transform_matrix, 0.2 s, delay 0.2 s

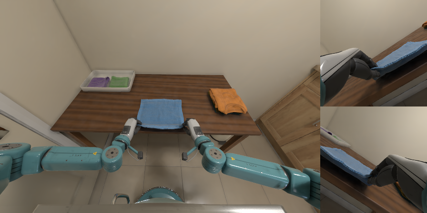R 449 -131 855, 56 21 -80, 82 0 57, 0, tips 14 38 125, 20 50 126, 5 52 126. L 452 113 855, 56 -20 -80, -82 -1 -57, 0, tips 16 -39 125, 23 -53 126, 5 -52 127. Base. Head 0 49. Camera 148 0 1354, 66 0 -75, 0 -100 0
right matrix: -0.119 0.820 0.561 0.449 0.978 0.000 0.207 -0.131 0.170 0.573 -0.802 0.855; gripper: 0.000; thumb: 0.014 0.038 0.125; index: 0.020 0.050 0.126; middle: 0.005 0.052 0.126
left matrix: -0.113 -0.821 0.560 0.452 -0.979 -0.005 -0.204 0.113 0.171 -0.571 -0.803 0.855; gripper: 0.000; thumb: 0.016 -0.039 0.125; index: 0.023 -0.053 0.126; middle: 0.005 -0.052 0.127
base: 0.000 0.000 0.000
head: -0.001 0.849

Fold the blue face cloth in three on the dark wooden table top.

right matrix: -0.071 0.940 0.332 0.470 0.978 0.001 0.207 -0.131 0.195 0.340 -0.920 0.870; thumb: 0.017 0.063 0.116; index: 0.019 0.034 0.118; middle: 0.005 0.044 0.122
left matrix: -0.065 -0.941 0.332 0.474 -0.979 -0.005 -0.204 0.114 0.194 -0.338 -0.921 0.870; thumb: 0.017 -0.063 0.116; index: 0.020 -0.037 0.119; middle: 0.004 -0.042 0.122
head: 0.001 0.850
